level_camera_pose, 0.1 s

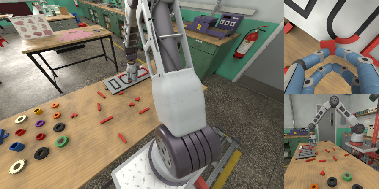R -69 508 629, 2 100 0, 25 0 97, 8, tips 18 -10 146, 18 14 146, -18 7 146, -18 -4 146. Base. Head -36 47. Camera 574, 0 74 68, 100 0 0
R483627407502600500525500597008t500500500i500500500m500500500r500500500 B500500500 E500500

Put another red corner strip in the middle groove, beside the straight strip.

R477627419500600501550499586000t500512495i500483493m500485492r500516492 E501500
